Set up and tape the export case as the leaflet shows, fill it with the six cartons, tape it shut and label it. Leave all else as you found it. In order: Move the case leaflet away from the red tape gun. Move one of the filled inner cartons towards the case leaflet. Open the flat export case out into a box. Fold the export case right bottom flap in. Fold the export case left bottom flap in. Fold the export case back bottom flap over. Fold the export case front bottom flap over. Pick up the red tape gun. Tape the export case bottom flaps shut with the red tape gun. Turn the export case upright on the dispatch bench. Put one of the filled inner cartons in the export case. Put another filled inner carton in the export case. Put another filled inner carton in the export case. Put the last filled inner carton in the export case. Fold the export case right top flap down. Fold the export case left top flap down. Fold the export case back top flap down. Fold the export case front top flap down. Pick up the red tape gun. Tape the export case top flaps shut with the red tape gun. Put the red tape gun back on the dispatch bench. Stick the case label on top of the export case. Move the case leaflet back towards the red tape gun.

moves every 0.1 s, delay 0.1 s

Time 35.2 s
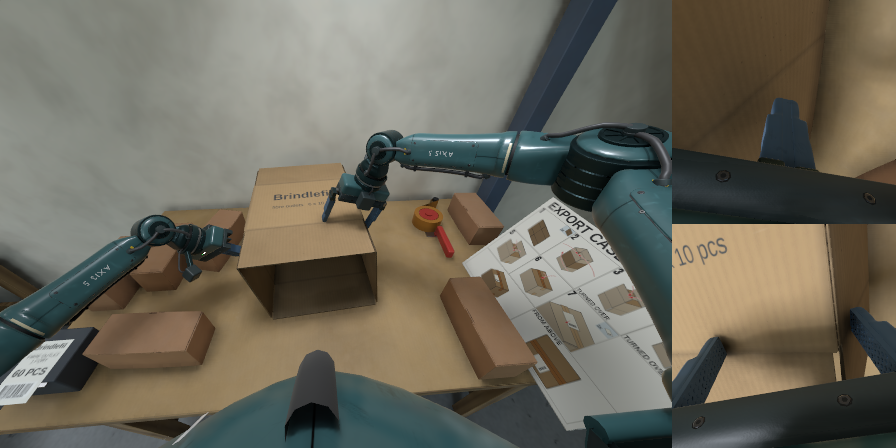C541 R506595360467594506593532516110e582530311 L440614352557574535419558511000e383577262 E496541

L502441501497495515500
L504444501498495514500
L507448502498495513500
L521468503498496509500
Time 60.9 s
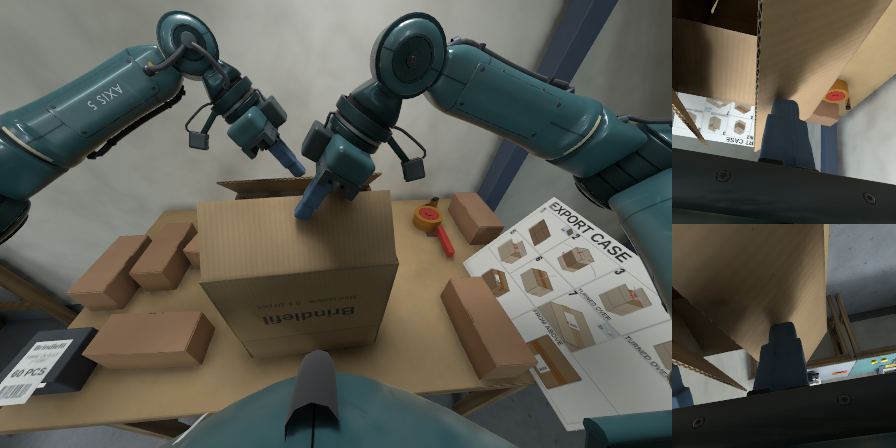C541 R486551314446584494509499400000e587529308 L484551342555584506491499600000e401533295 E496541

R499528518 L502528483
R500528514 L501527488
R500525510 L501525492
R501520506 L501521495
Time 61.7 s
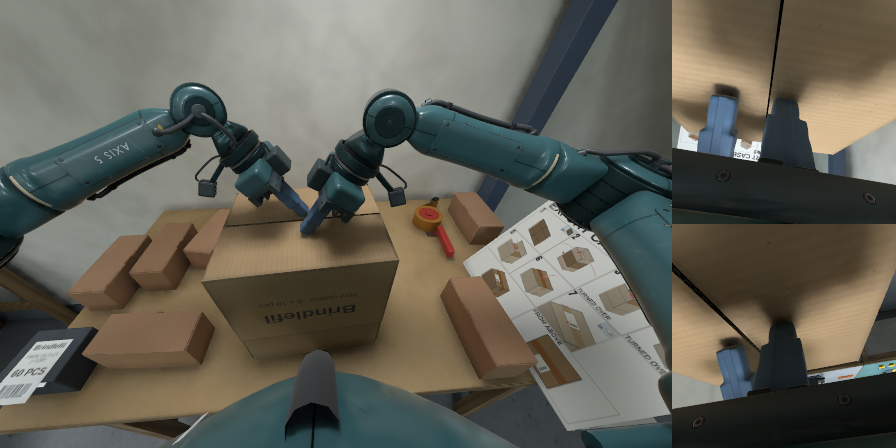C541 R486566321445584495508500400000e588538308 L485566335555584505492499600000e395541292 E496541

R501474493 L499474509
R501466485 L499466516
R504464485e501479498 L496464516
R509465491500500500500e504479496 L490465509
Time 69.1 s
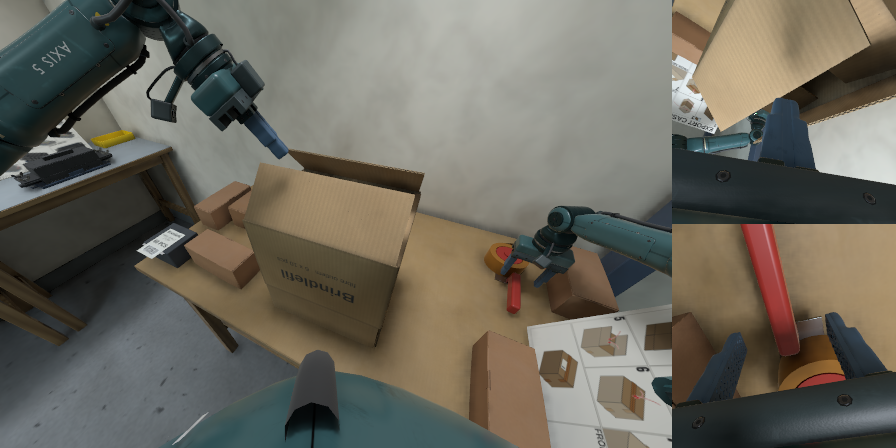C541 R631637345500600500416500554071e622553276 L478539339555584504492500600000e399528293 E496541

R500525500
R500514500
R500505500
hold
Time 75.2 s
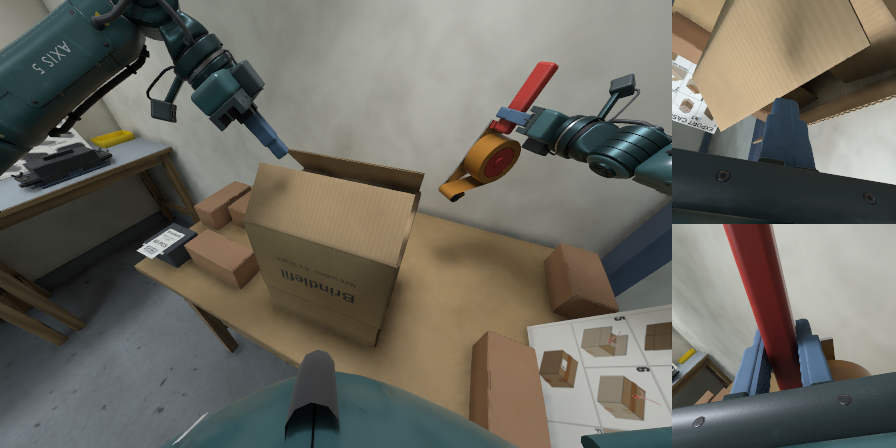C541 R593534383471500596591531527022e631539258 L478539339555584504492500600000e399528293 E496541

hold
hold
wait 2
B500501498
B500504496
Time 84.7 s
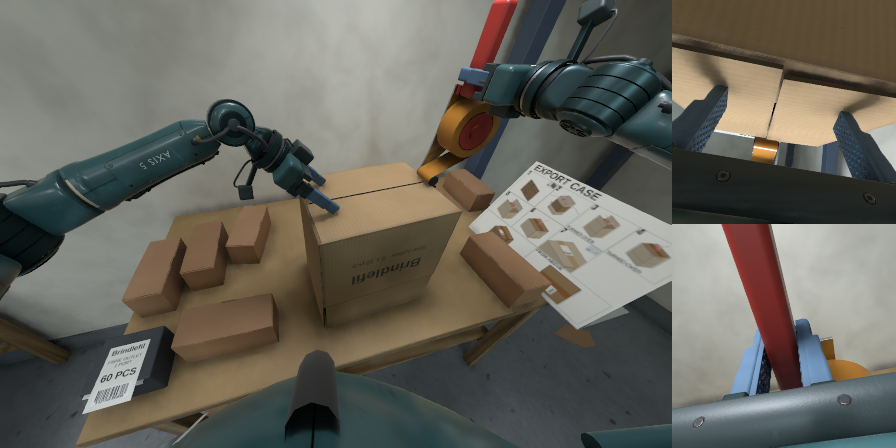C541 R560515373472500596596505528022e627538270 L497566349565574519472499596094e402544296 E496541

hold
hold
R500502500
R498504500500500499500
R488503497500500496500
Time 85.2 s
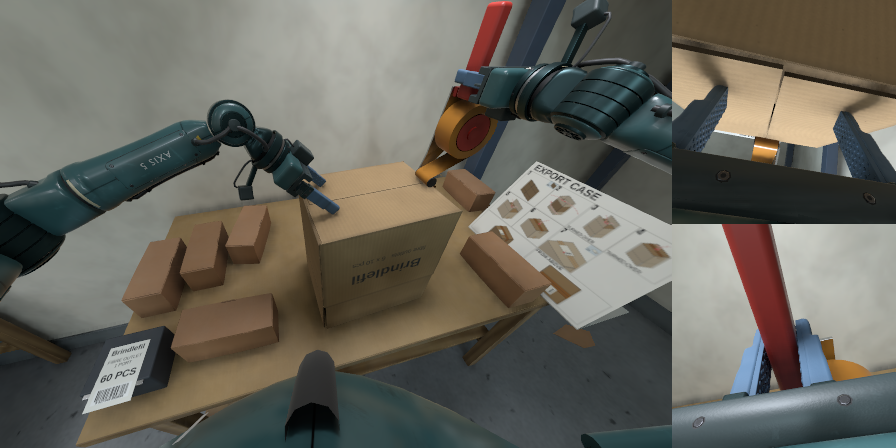C541 R560515373472499596596504528022e627538270 L497566349565574519472500596094e402544296 E496541

R477503494501500494500
R471503492502500493500
R471503492502500493500 L499501501
R470503492501499492500 L498490502
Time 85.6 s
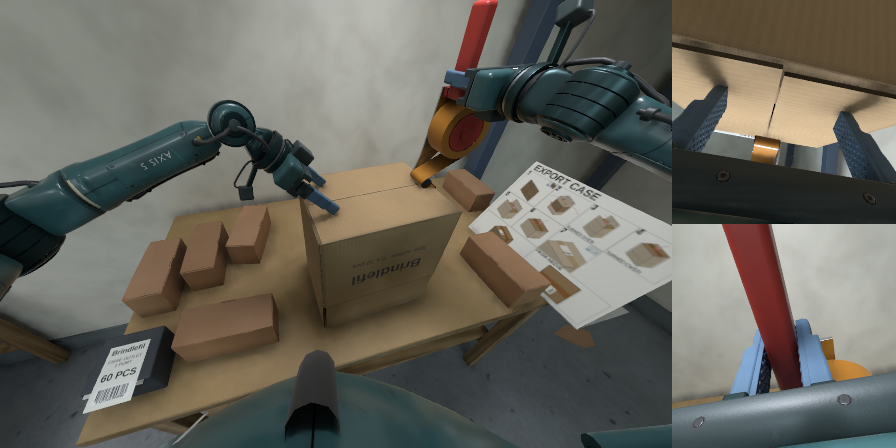C541 R553514371472499596596497528022e625538274 L497566349565574519472500596094e402544296 E496541

R470503492501499493500 L496480505499500499486
R470504491501500494500 L490480518497499494500
R470504491501500495500 L484492533494498489500
R470504492500500496500 L479500544492498485500
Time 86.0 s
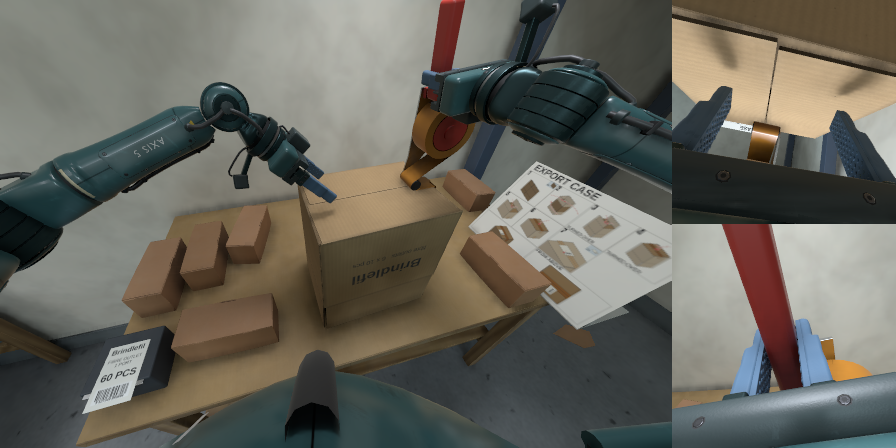C541 R539514366472499596595486528022e619537284 L494560354568571517471505596080e403544297 E496541

R471504492500500496500 L478503548491498484500
R473504492500500497500 L478502547492498485500
R474504492500499497500 L480501543492498486500
R473504492500499497500 L485514531494498490500
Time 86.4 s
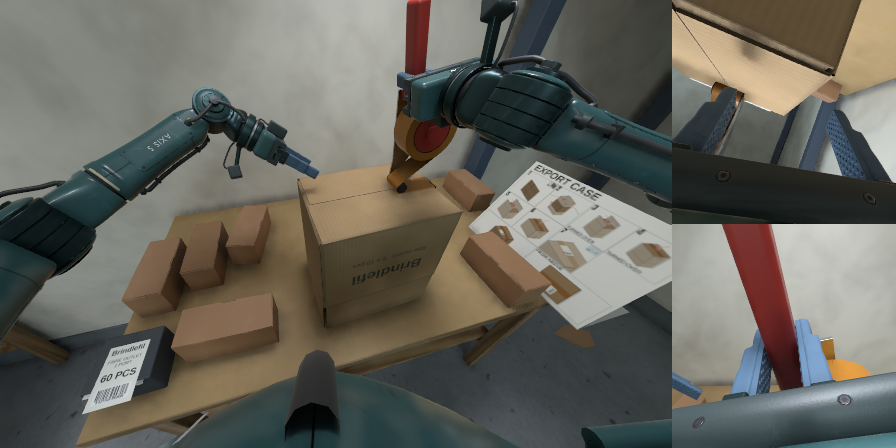C541 R529514363472499596594481527022e614536289 L486561371581558511472522593080e409548299 E496541

R471504492501500496500 L493531515
R469505491501500496500 L498532504
R468505491500500496500e476492519 L500517501
R468506491500500496500 L500509500500500501500
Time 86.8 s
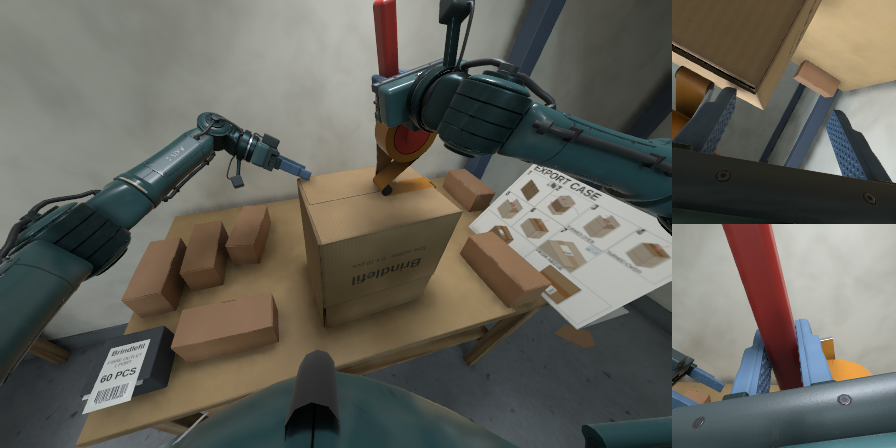C541 R516514359472499596593474527022e603533299 L482569379586549509473530592081e415552302 E496541

R467506492501500495500
R466507492501499494500 L500509501
R466507492500499495500
R467507492500500495500
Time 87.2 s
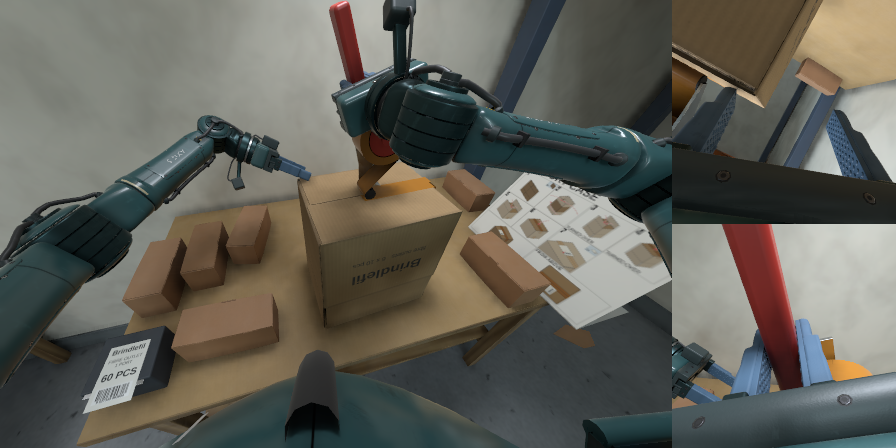C541 R503515355471499596590465526022e591530307 L482570379587549509473531591080e415552302 E496541

R466507493500500496500
R466507492500500496500
R466506492500500496500
R466507492500500495500
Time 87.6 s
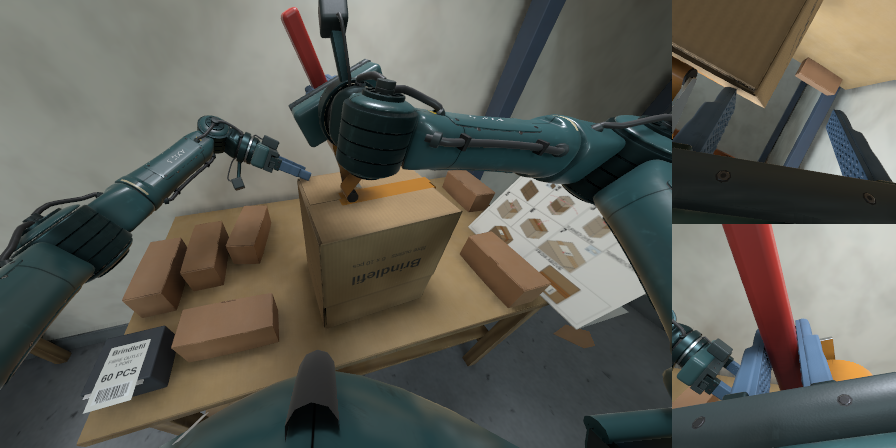C541 R491516352472499596587458525022e581528311 L482570379587548509473531591081e415552302 E496541

R467507492501500495500
R467507492501500495500
R466507492501499495500
R467508492501499495500
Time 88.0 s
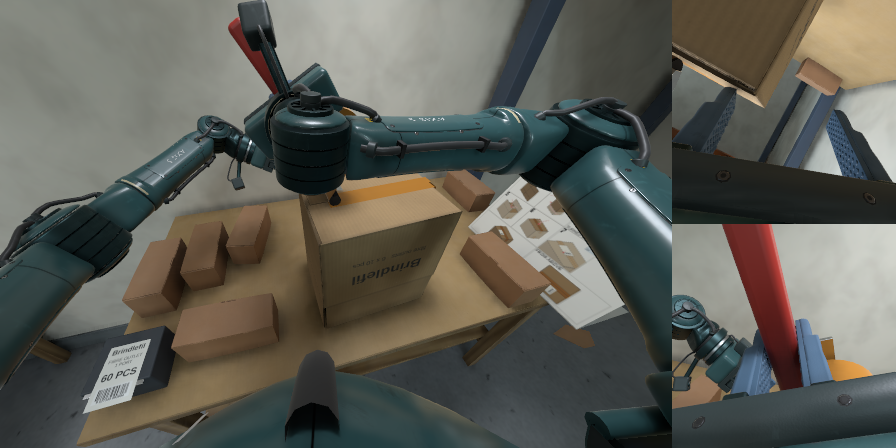C541 R477518347472499596583449524022e566524313 L482570379587548509473531591080e415552302 E496541

R467508492501500495500
R467508492501500495500
R466508491501500495500
R465510491501500493500
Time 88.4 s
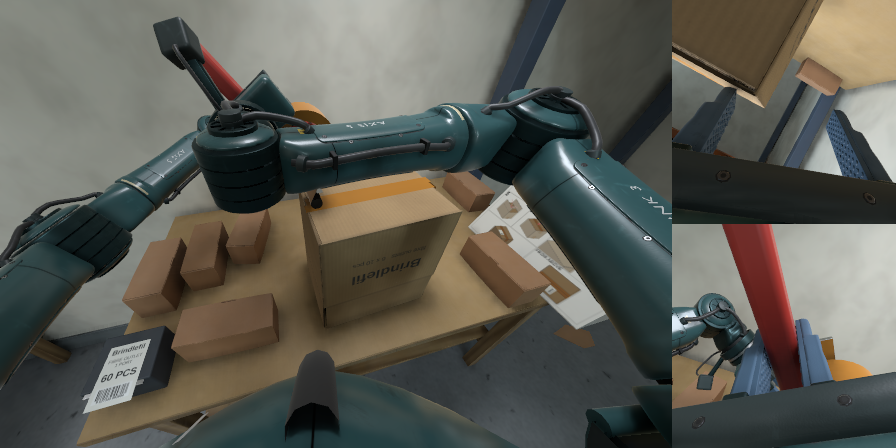C541 R464520344472499596577441522022e552522313 L482570378587548509474531591081e415552302 E496541

R463513490502500490500
R467517492503500488500
R477522494504500487500
R489524498504500488500
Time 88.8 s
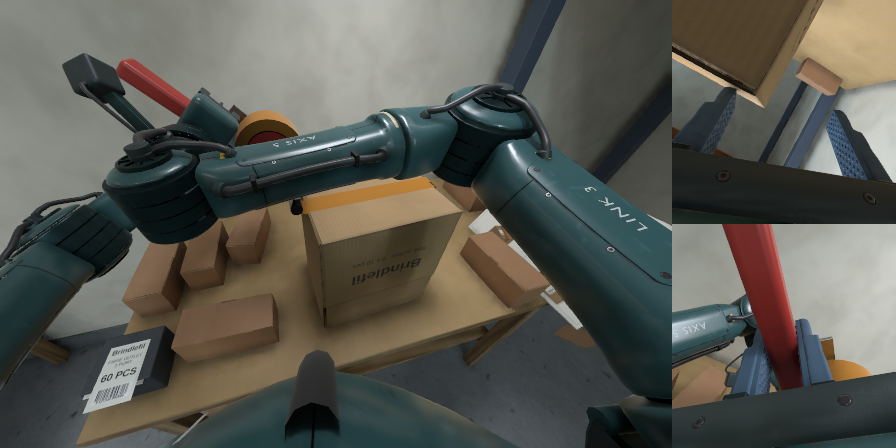C541 R448527339472500596568429520022e534522310 L482570378587548509474531591081e416552302 E496541

R499522501503499489500
R504515502502500492500
hold
hold
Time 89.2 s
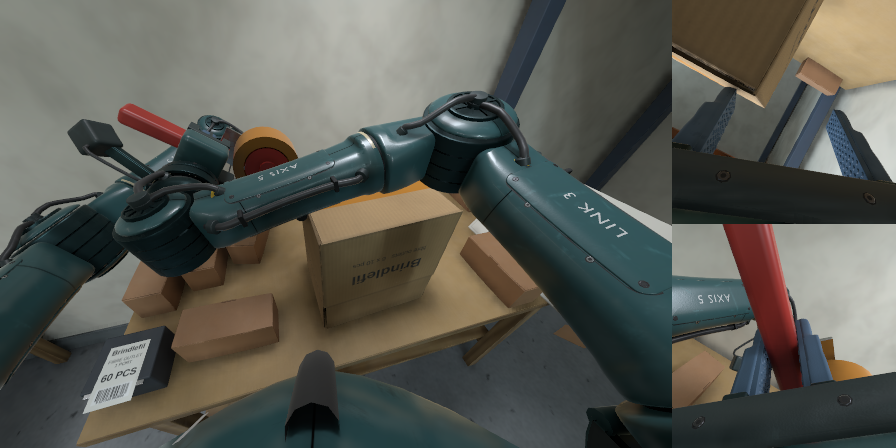C541 R447534338471500596560422518022e534523310 L482570378587548509474531591081e415552302 E496541

hold
R504500503
R505501503
R504509503
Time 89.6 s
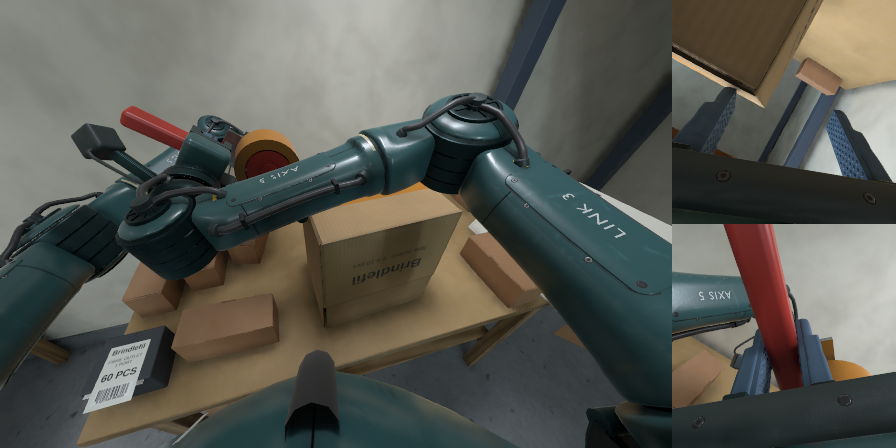C541 R447535338471500596560422518022e534523310 L482570378587548509474531591081e416552302 E496541

R503517503501500496500
R502522503502500495500
R503520503
R511507505500501501500
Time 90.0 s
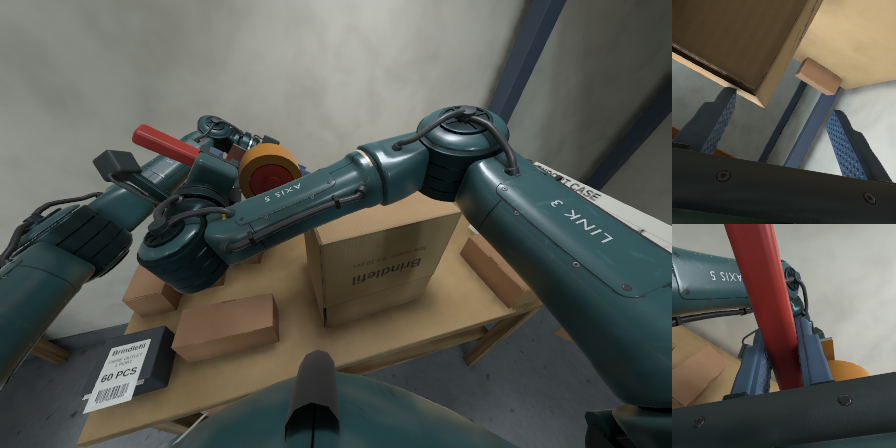C541 R447542338470500596560422518022e534526310 L482570378587548509473531591081e416552302 E496541

R520491508497501508500
R525482509496501512500
R523482508497501511500
R515489506499501506500
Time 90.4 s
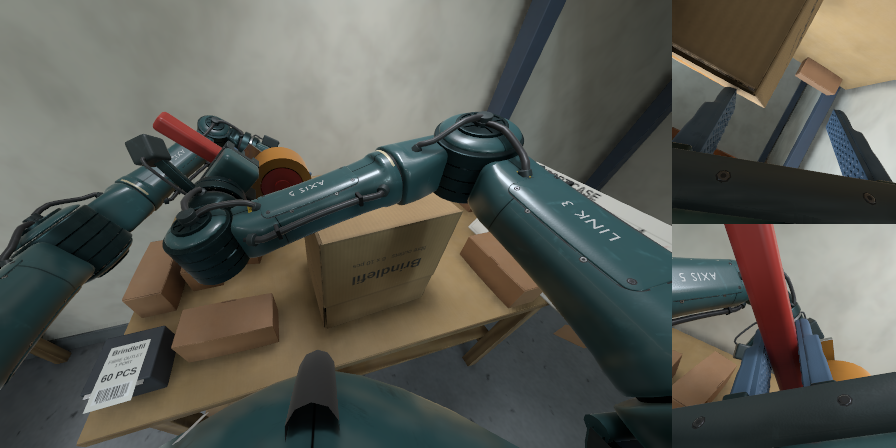C541 R454539340471500596572434522022e539528312 L482570378587548509473531591081e415552302 E496541

R507495504
hold
hold
L484493495
L468478489
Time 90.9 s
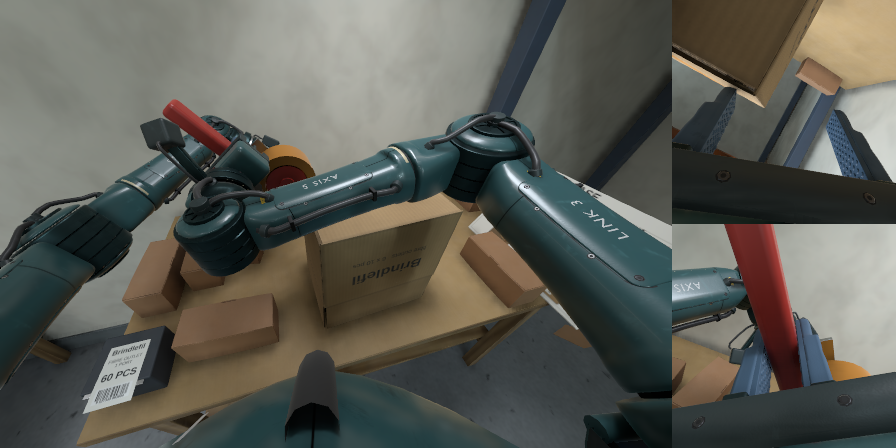C541 R456537341471500596575438523022e543528313 L482570378587548509474531591081e416552302 E496541

L457471482
R499495498500500499500 L455476475
R492483496498500505500 L453483471
R485469496497500510500 L453487470
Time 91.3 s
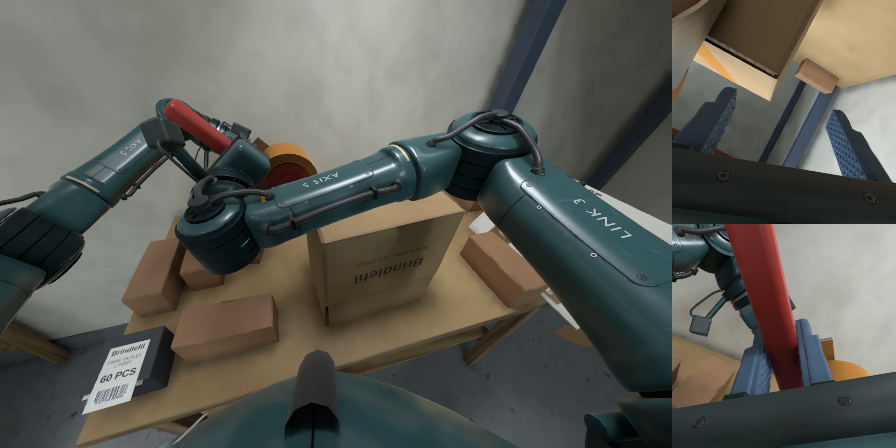C541 R456536341472500596574436522022e543527313 L466561372586550510472529592080e402550295 E496541

R491458497498500510500 L453488470
R504451500499500507500 L453488469
R513447503499500506500 L454488469
R512451503499500505500 L454488470
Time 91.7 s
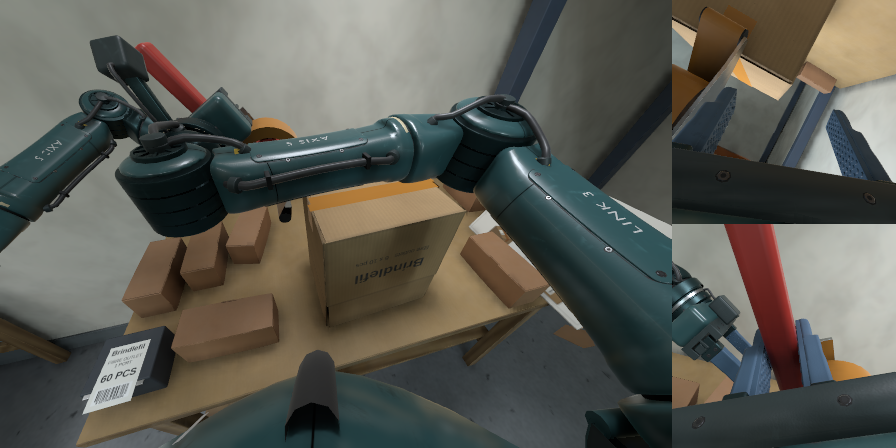C541 R454518341472500596583449524022e543520311 L444554358586550510472529592080e384549279 E496541

R507469502 L453488470
L455489472
R500499500 L472493482
hold
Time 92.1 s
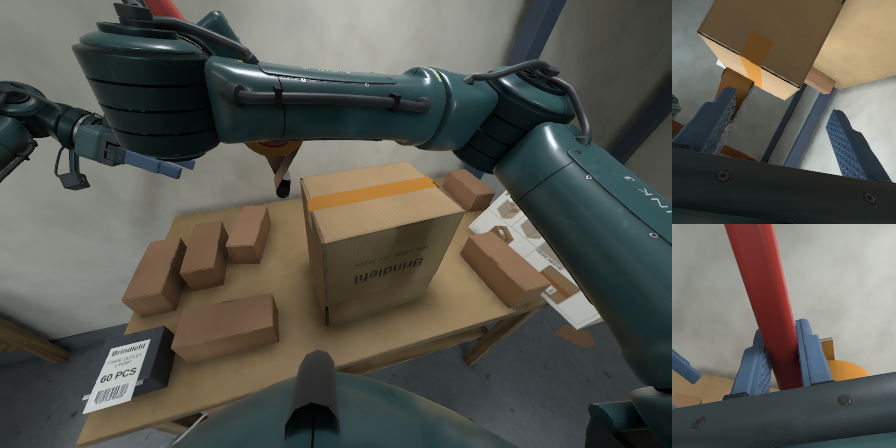C541 R457507341472500596584453525022e544517311 L427550347586550510472529592080e377547270 E496541

R501499500500500500500 L501500500
hold
hold
R499500499 B501497502
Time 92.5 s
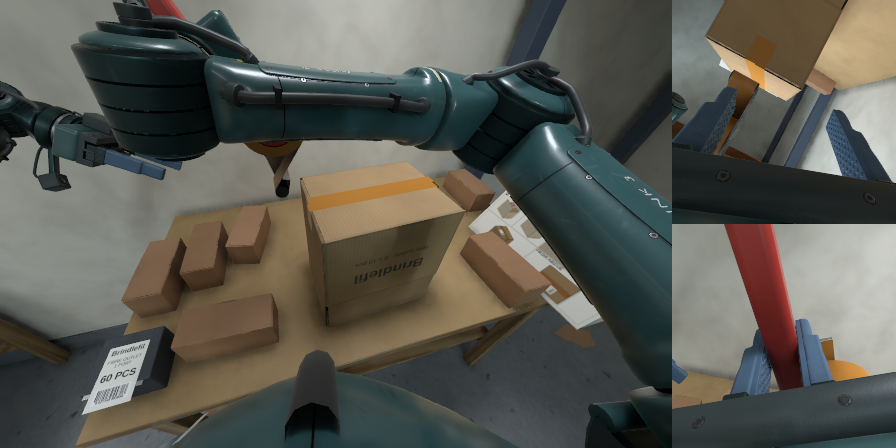C541 R457507341472500596585453525022e544517311 L424549345586550510473529592080e376547269 E496541

B502492504
L501500500 B503487508
B504481511
B506477513
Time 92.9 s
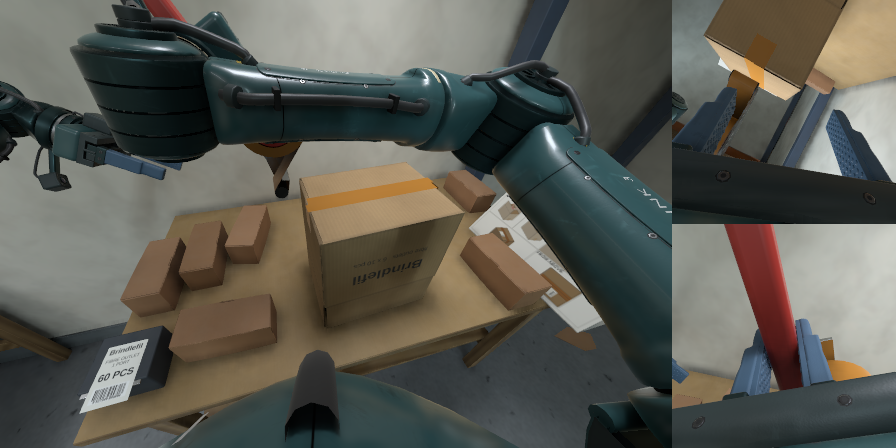C541 R457507341472500596585453525022e545517311 L424549345586550509473529592080e377547269 E496541

B507472516
B508469518
B509466520
B510464521
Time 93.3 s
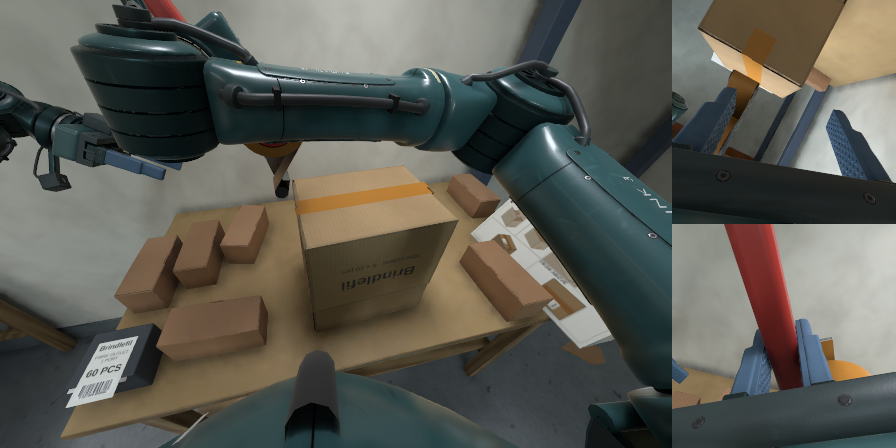C541 R457507341472500596585453525022e544517310 L424549345586550509473529592080e376547269 E496541

L500500500 B510463521
B510463521
B510463521
B509464521
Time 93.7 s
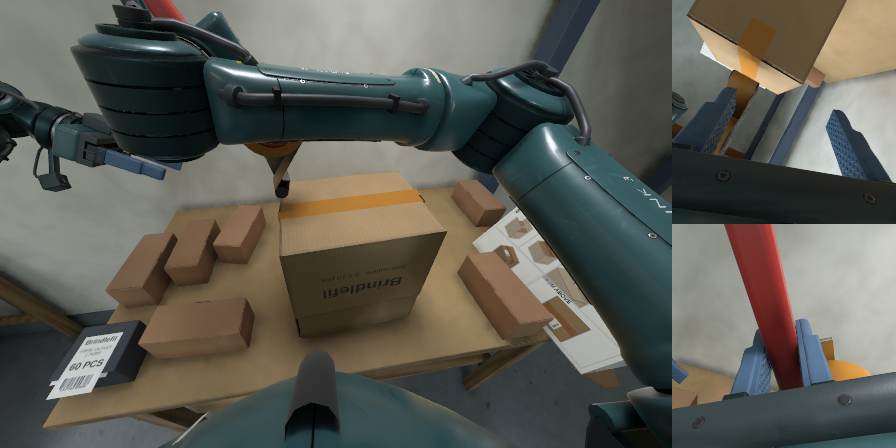C541 R457507341472500596585453525022e544517310 L424549345586550509473529592080e376547269 E496541

B508467520
B508470518
B507473516
B506478513
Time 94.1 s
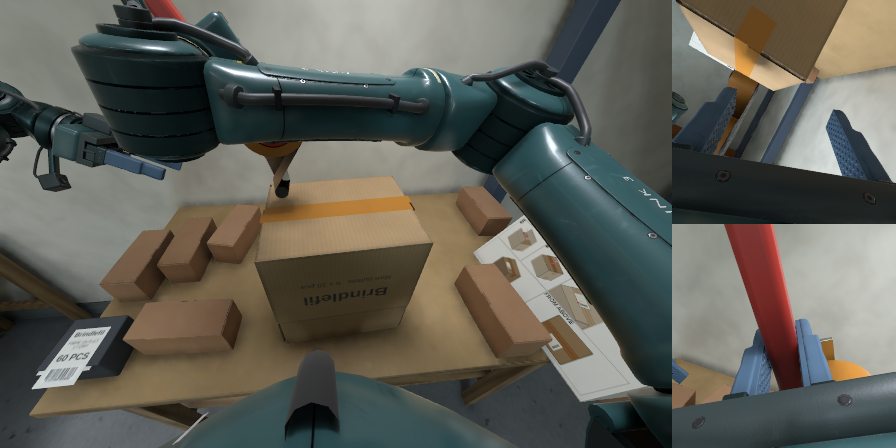C541 R457507341472500596585453525022e544517311 L424549345586550510473529592080e376547269 E496541

B505482510
B503487507
B501493504
hold
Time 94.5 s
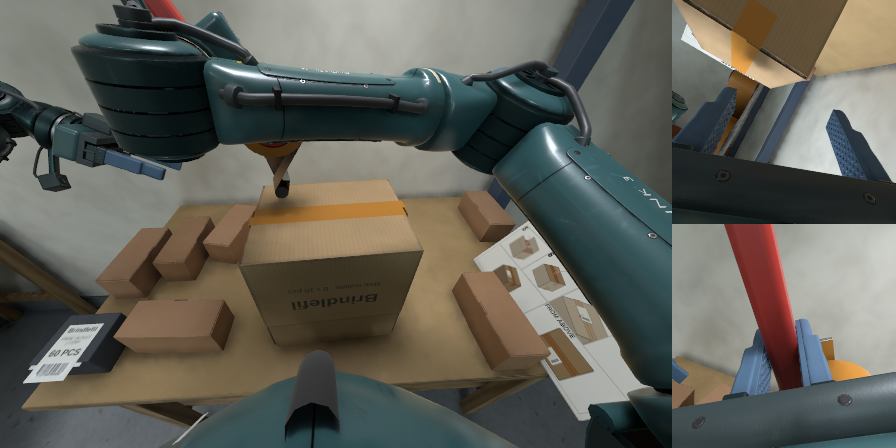C541 R457507341472500596585453525022e544517310 L424549345586550509473529592080e376547269 E496541

R499499499
hold
hold
hold
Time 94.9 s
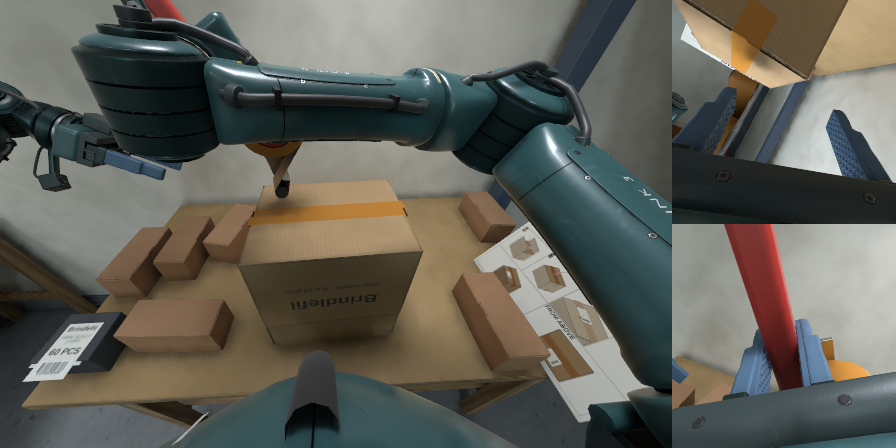C541 R457507341472500596585453525022e544517311 L424549345586550509473529592080e376547269 E496541

hold
hold
R512488512495503517500
R523477525490506536500
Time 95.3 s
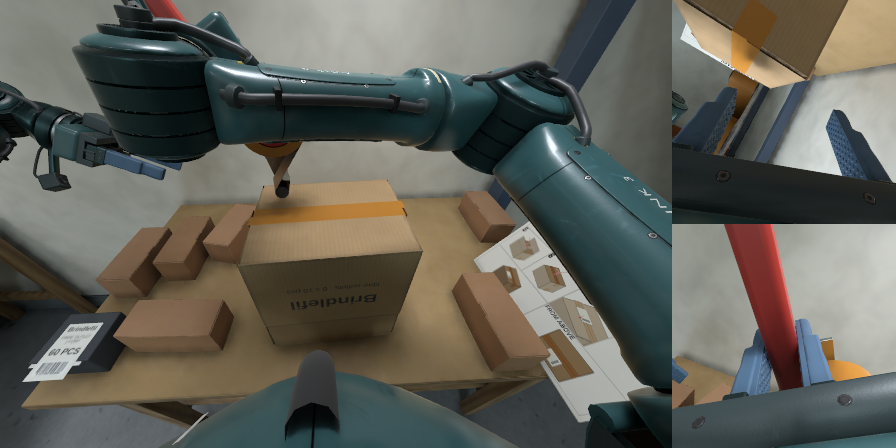C541 R457507342472500596586455525022e544517311 L424549345586550509473529592080e376547269 E496541

R530474532488507543500
R531476531489508543500
R532481530489509541500
R535486532489510541500
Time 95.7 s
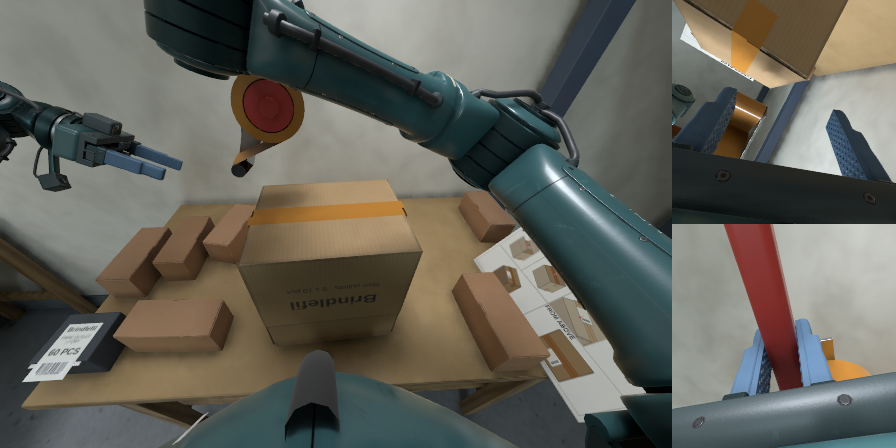C541 R469497355482503598597519517022e547524313 L424549345586550509473529592080e376547269 E496541

R539494534489512540500
R543501536489513540500
R544507535490513537500
R544512534490513535500
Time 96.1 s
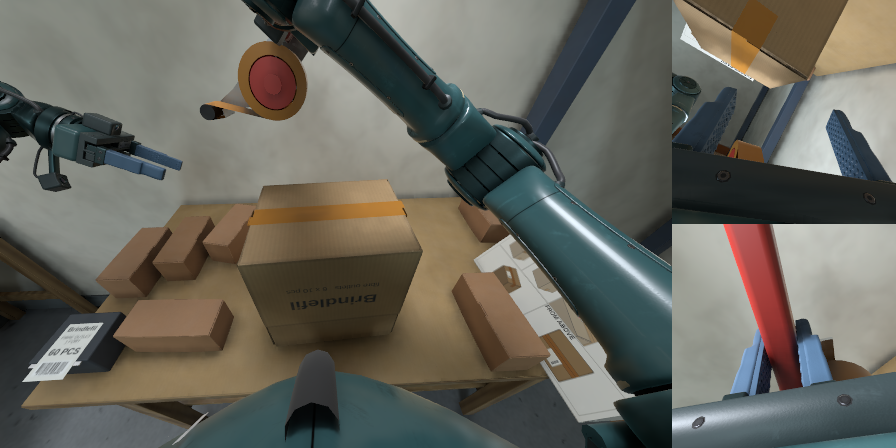C541 R488496371495515599566575492022e550534314 L424549345586550509473529592080e376547269 E496541

R545518532489514533500
R544523529489515532500
R545528528490517531500
R543532526490517530500
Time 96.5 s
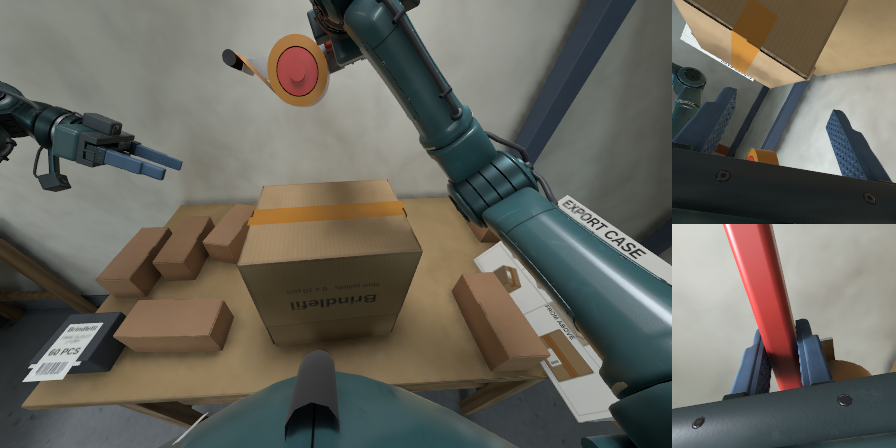C541 R505504383505529596526592471022e553540315 L424549345586550509473529592080e376547269 E496541

R543537523490517529500
R542540521490517527500
R540543518490517525500
R537544514491517524500
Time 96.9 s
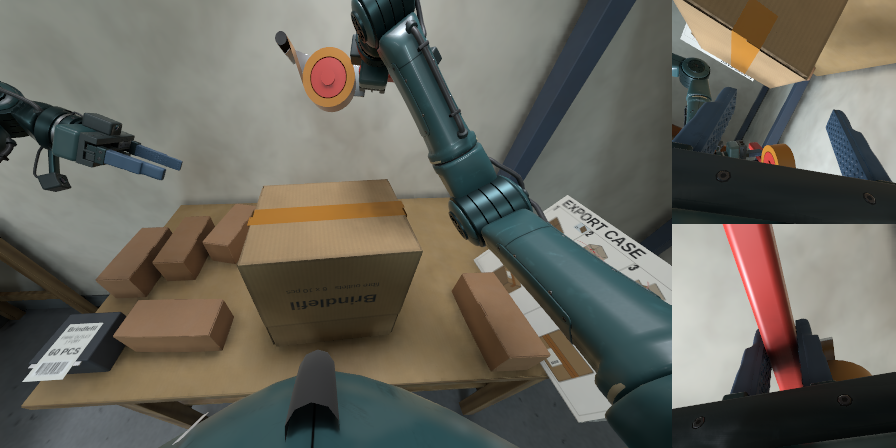C541 R523520393514546588480588457022e556549314 L424549345586550510473529592080e376547269 E496541

R534544510491517522500
R534547508491518521500
R533550505491519520500
R532552503491519520500
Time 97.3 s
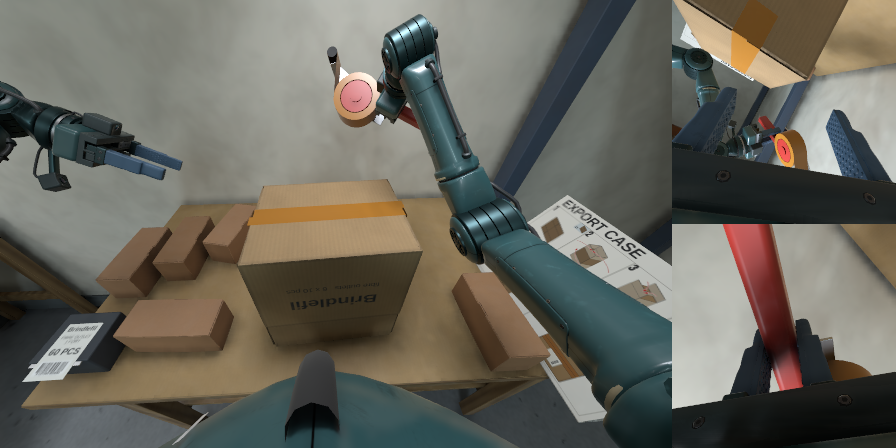C541 R540543398519565574439567457022e559560312 L424549345586550509473529592080e376547269 E496541

R531554500490519519500
R529554497490519518500
R526554494491519516500
R524553492491519515500
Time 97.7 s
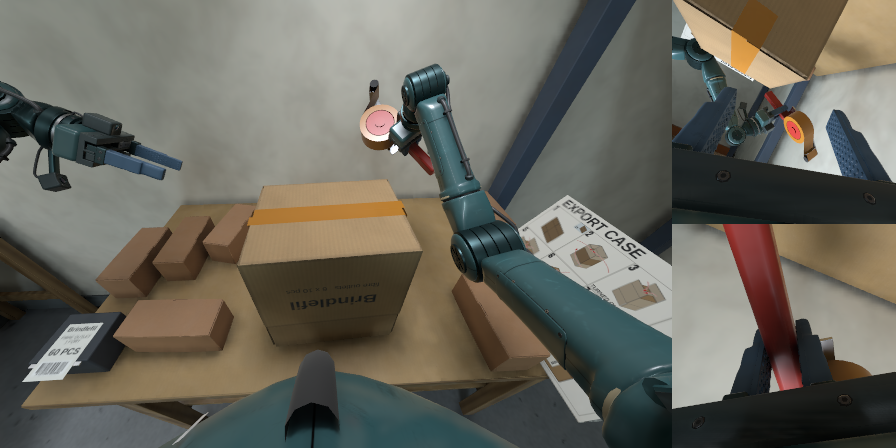C541 R551564398519578559417545468022e560566310 L424549345586550509473529592080e376547269 E496541

R522553489491519514500
R521554486491519513500
R519554483491519512500
R518553481490519512500
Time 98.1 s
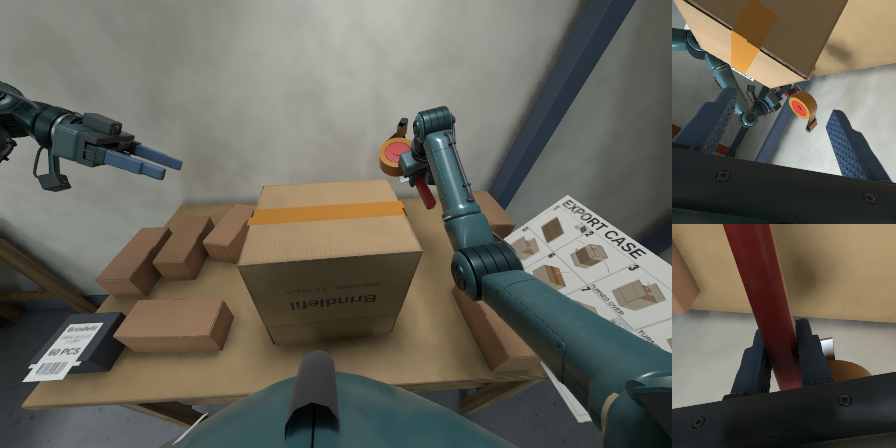C541 R560587393517589542404524489022e562574306 L424549345586550509473529592080e376547269 E496541

R516553478490519511500
R514553476490519510500
R512554474490519509500
R512552473490519508500
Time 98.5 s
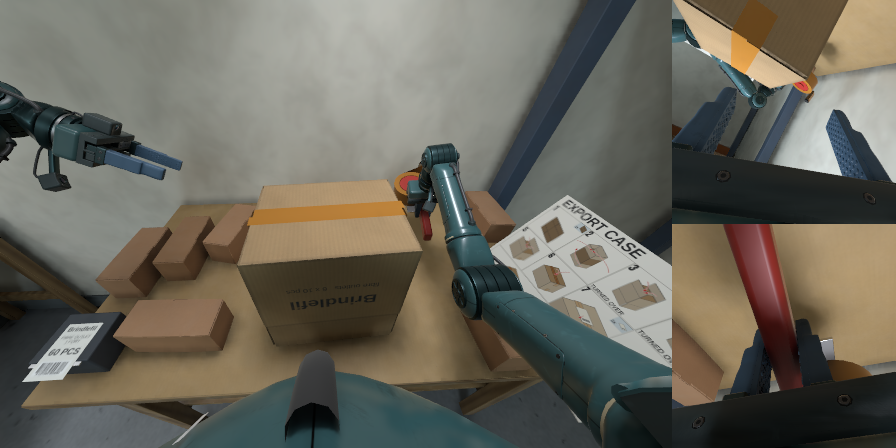C541 R567611383512597522401509515022e563582301 L424549345586550509473529592080e376547269 E496541

R512552473490519508500
R511552474490518508500
R508548479493515507500
R506542485496510504500
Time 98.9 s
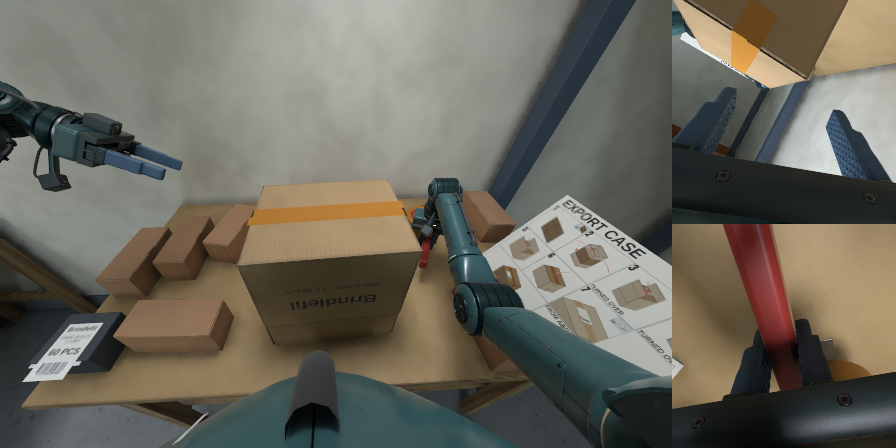C541 R572634372503600503408502540022e564588297 L424549345586550509473529592080e376547269 E496541

R503532493498505502500
R501523498500501501540
R500512501
hold
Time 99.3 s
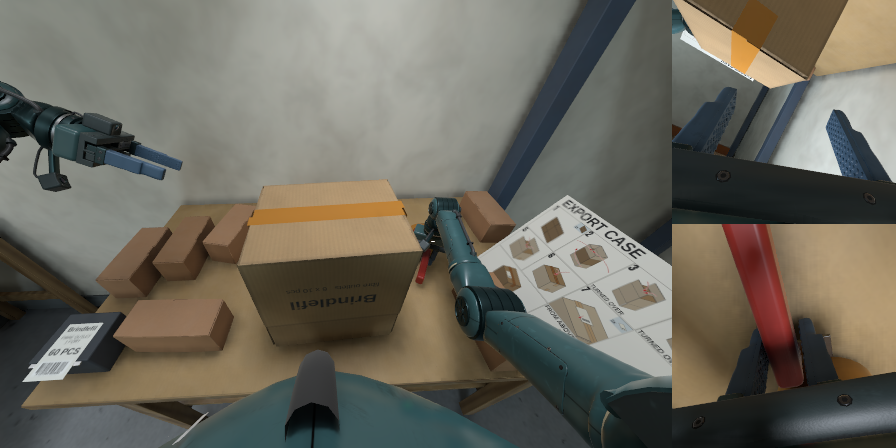C541 R573647370500600500411500546032e565589295 L424549345586550510473529592080e376547269 E496541

hold
hold
R500500500500500500500
hold
